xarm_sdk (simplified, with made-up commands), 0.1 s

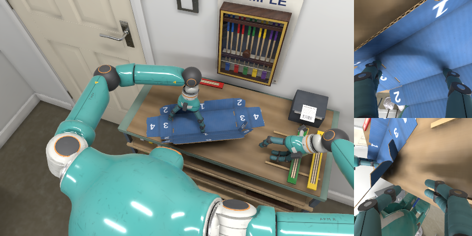R 389 -282 926, -1 69 -73, 0 -73 -69, 48, tips 0 -33 145, 12 32 146, -12 32 147. L 424 56 879, -24 5 -97, -9 -100 -3, 126, tips 0 73 146, 12 -73 147, -12 -74 147. Base. Camera -128 -234 1855, 48 29 -83, 39 -92 -9
right.set_servo_cartesian([388.7, -281.7, 926.5, -136.6, 0.2, 0.2])
right.set_gripper_position(324)
right.move_thumb(0.0, -33.1, 145.4)
right.move_index(11.5, 32.3, 146.2)
right.move_middle(-11.5, 31.8, 146.8)
left.set_servo_cartesian([423.8, 55.6, 879.0, -178.4, 13.8, -4.8])
left.set_gripper_position(850)
left.move_thumb(0.0, 72.8, 146.1)
left.move_index(11.5, -73.1, 147.2)
left.move_middle(-11.5, -74.1, 146.8)
base.move(0.0, 0.0, 0.0)

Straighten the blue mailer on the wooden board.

right.set_servo_cartesian([388.0, -284.3, 926.1, -135.6, 0.1, 0.7])
right.set_gripper_position(325)
right.move_thumb(0.0, -33.3, 145.4)
right.move_index(11.5, 32.0, 146.1)
right.move_middle(-11.5, 31.8, 146.9)
left.set_servo_cartesian([423.7, 55.9, 878.0, -178.4, 14.3, -11.3])
left.move_thumb(0.0, 74.5, 145.9)
left.move_index(11.5, -73.7, 146.7)
left.move_middle(-11.5, -73.7, 147.0)
base.move(0.1, -0.1, 0.0)
